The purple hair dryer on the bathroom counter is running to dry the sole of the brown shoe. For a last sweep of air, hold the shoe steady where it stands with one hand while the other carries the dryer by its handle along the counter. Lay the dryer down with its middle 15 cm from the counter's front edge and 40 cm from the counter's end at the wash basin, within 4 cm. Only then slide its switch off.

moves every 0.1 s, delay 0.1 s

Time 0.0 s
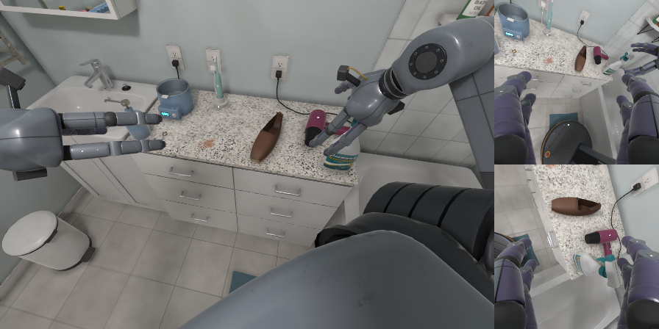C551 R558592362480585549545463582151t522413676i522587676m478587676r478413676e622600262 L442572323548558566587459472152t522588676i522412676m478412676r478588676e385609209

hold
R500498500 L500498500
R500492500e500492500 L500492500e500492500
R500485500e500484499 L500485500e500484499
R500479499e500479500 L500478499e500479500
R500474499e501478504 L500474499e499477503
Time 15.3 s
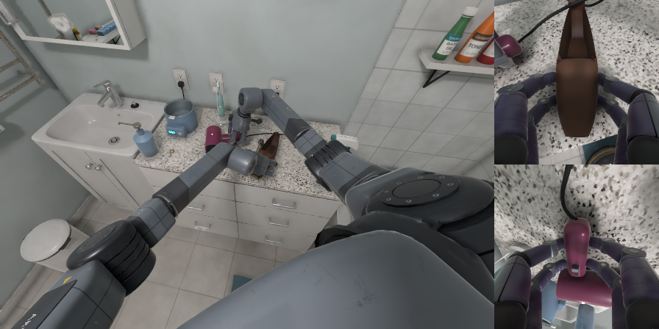C551 R484684440472594520508523403034t522474675i522528675m478525675r478472675e555608335 L516685400528574561588505453063t522541676i522459676m478462675r478544675e443601275

hold
R500501499
hold
R500499500500500501500
hold
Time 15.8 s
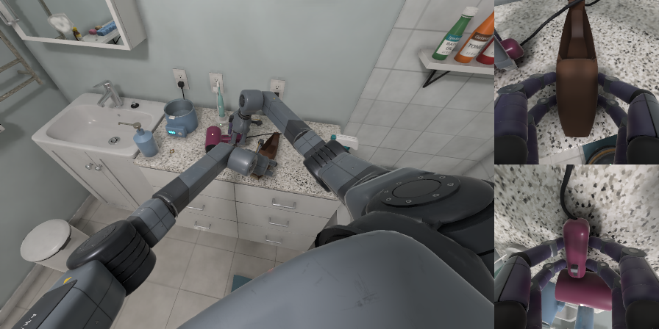C551 R484685440471594519508522403034t522474675i522527675m478524675r478471675e555608336 L516685400528574561588505453063t522541676i522459676m478462675r478544675e443601275

R500499500
hold
R500499500500500501500
hold
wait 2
R499500500500500499500t500520493i500469487m500472489r500528490 Lt500478495i500532491m500529492r500471494
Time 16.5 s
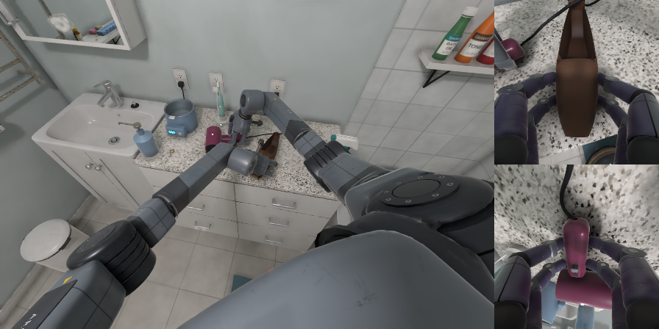C551 R484685440470593519507522403034t522474675i522527675m478525675r478471675e555609335 L516685400528574561588505453063t522541676i522459676m478462675r478544675e443601275

Rt500508498i500486496m500488497r500512497 Lt500491499i500514498m500513498r500487499
Rt500499500i500501500m500501500r500500501 Lt500501500i500499500m500499500r500501500
Rt500498500i500502500m500502500r500499500 Lt500502500i500498500m500498500r500502500
R500500500t500498500i500503500m500503500r500498500 Lt500503500i500497500m500497500r500502500
Rt500497500i500503500m500503500r500497499 Lt500503500i500497500m500496500r500503500
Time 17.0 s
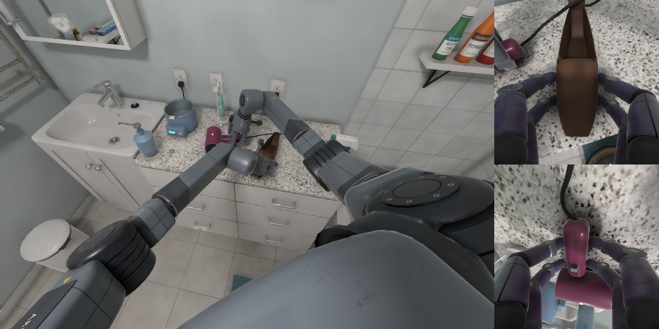C551 R484685440471594518507521403039t522471676i522529675m478526675r478469677e554608336 L516685400528574561588505453067t522543676i522457676m478461675r478546676e443601275

Rt500491500i500509500m500510500r500492499 Lt500510500i500490500m500486500r500510500
Ri500508500 Lt500511500i500489500m500482500r500514500
Ri500505500r500496500 Lm500487500r500509500
Lm500495500r500501500
Rm500502500 L500499499r500497500
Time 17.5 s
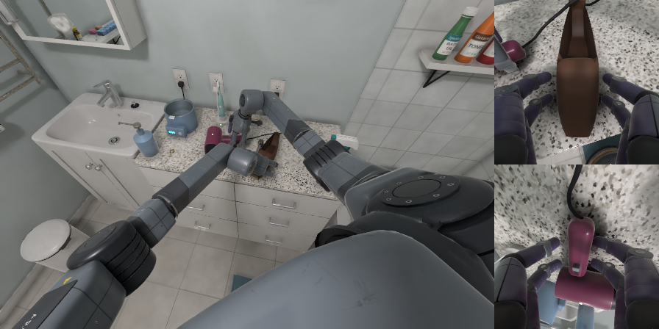C551 R484685440470594518507522403057t522462676i522538676m478536675r478461676e554608336 L515685400528574561588505453090t522555676i522446676m478444676r478559676e443601275

R500494499501499498500 L497491493
R500488499502499497500 L492480484
R499483497502501496500 L487471474e452490496
R499481495503502494500 L485467467500499501500e448485495
R499482493503502492500 L485469463499499502500
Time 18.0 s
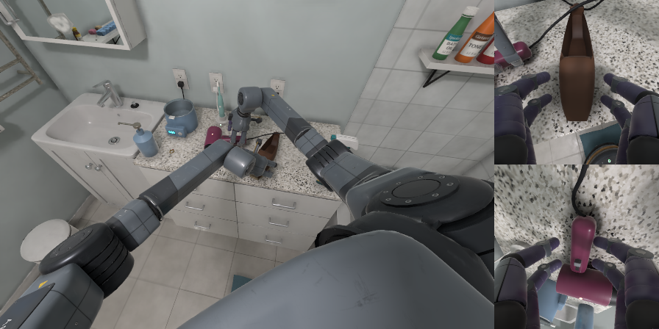C551 R484681439474594521508523403057t522462676i522538676m478538675r478462676e556608335 L513678394527574561588506454092t522556676i522445676m478444676r478556676e430600273

R500487491503503490500 L485472462499499502500
R500491489504503490500 L486476465499499502500
R498496486504503491500 L488481467499499502500
R498500485503502491500 L489485472
R499503487502502492500 L491488476499499501500
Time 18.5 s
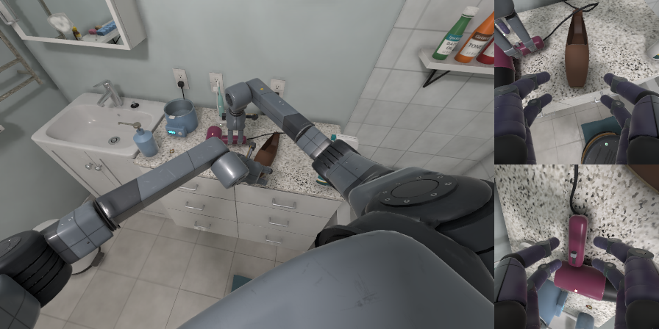C551 R484675434491595529508530405057t522462676i522538676m478538675r478462676e560608335 L505663374523575562589509456092t522556676i522445676m478444676r478556676e409595266

R499503492e502498501 L494493485
R500502497501501499500
hold
hold
R499507497498504500500e497497502
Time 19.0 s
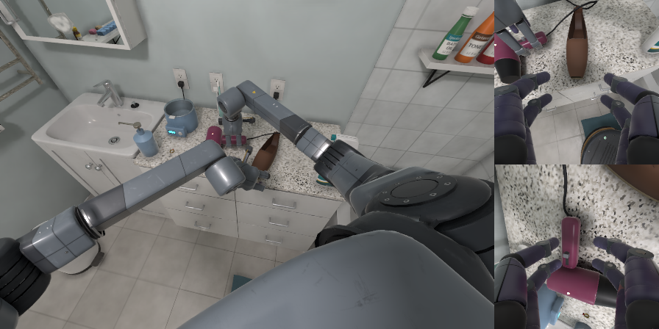C551 R484675431498595532507532406057t522462676i522538676m478538675r478462676e561608335 L503660368522575562590509456092t522556676i522445676m478444676r478556676e404594263

R499514495498509500500e495495504
R499515497499507500500e496498502
R499512499e498501500
R496507499e496499502
R493507500499500500500e493497504
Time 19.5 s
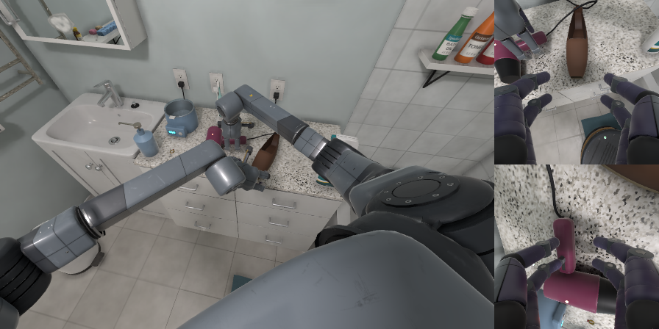C551 R484680430501595531499531405057t522462676i522538676m478538675r478461675e560607336 L503660368522575562590509456092t522556676i522445676m478444676r478556676e404594264

R490506501r500502501e491496505
R490506500e490496505
R490506500r500502502e489497504
R491506500
hold
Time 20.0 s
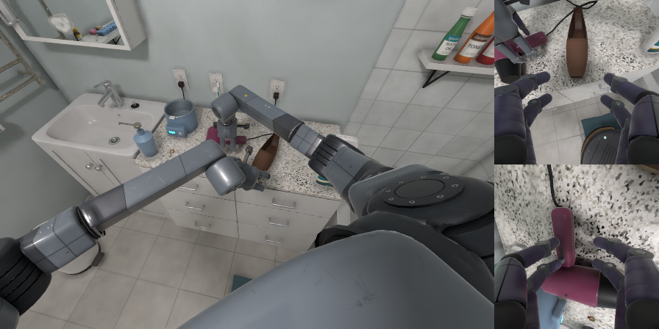C551 R479680430500595532499532405057t522462676i522538676m478538675r478461675e557605338 L503660368522575562590509456092t522556676i522445676m478444676r478556676e404594264

R499505500
R500502500r500503501
R500497500
R501492500
R501488500
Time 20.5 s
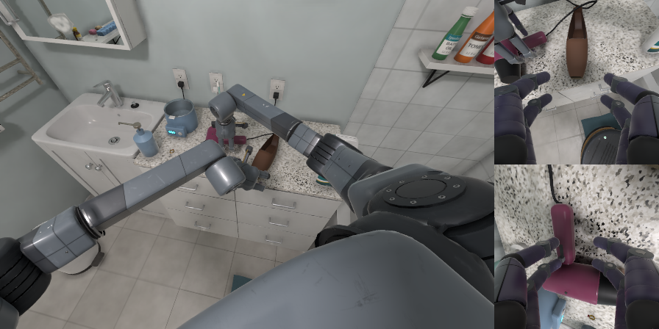C551 R478680430500595531499531405057t522462676i522538676m478538675r478462677e556605338 L503660368522576562590509456092t522556676i522445676m478444676r478556676e404594264

R501490500r500499499
hold
hold
hold
R500484496t500496500i500504500m500504500r500495500
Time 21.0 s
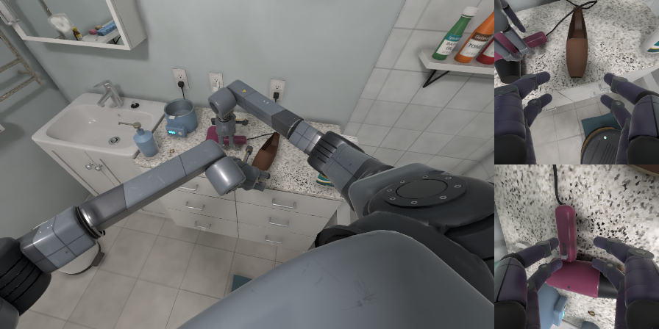C551 R478676430501595530499530405057t522462676i522538676m478538675r478462676e557604339 L503660368522575562590509456092t522556676i522445676m478444676r478556676e404594264

R501467492t500487500i500513500m500513500r500487500
R502457487504499503500t500480500i500521500m500521500r500479500
R504455483508498506500t500483500
R506457482510497508500
R506463483509497508500m500504500e538496489
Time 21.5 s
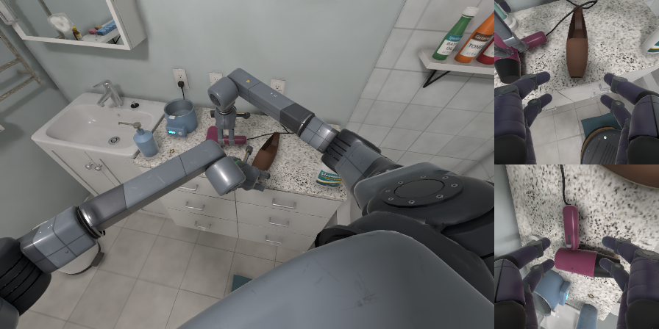C551 R479660425496593536499536407093t522443676i522556676m478556676r478444676e568601338 L503660368522576562590509456092t522556676i522445676m478444676r478556676e404594264

R505470484507498506500
R504477486506498505500
R501487491
R500496497
hold
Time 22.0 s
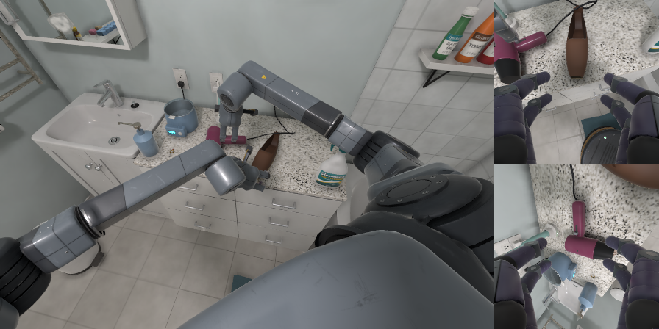C551 R481645418484586548498548412100t522440676i522559676m478560676r478441676e584598334 L503660368522576562590509456092t522556676i522445676m478444676r478556676e404594264

hold
hold
hold
hold
hold
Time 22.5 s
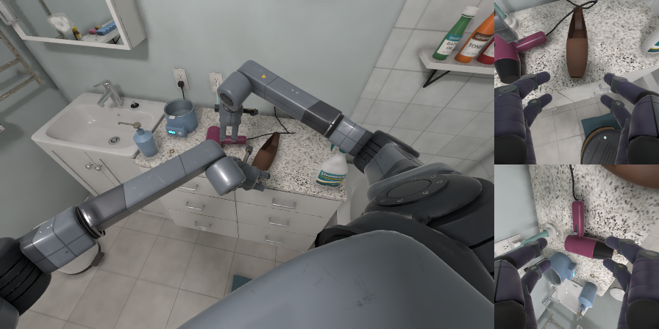C551 R481645418485587547498548412100t522440676i522559676m478560676r478441676e583598334 L503660368522576562590509456092t522556676i522445676m478444676r478556676e404594264

hold
hold
hold
hold
hold
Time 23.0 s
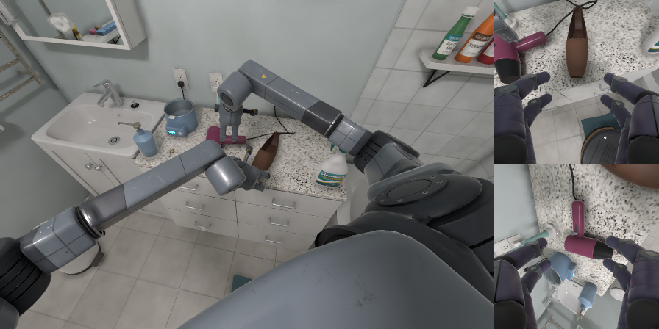C551 R481645418485587547498548412100t522440676i522559676m478560676r478441676e583598334 L503660368522576562590509456092t522556676i522445676m478444676r478556676e404594264

hold
hold
hold
hold
hold
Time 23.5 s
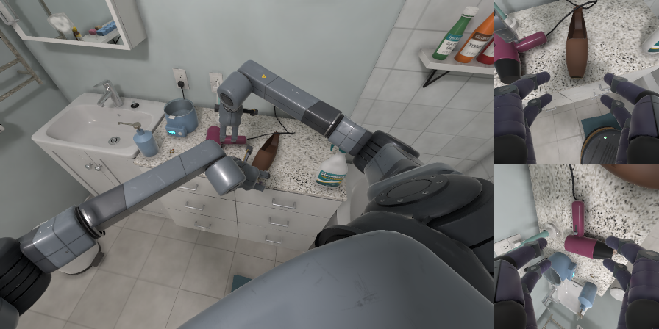C551 R481645418485587547498548412100t522440676i522559676m478560676r478441676e583598334 L503660368522576562590509456092t522556676i522445676m478444676r478556676e404594264

done
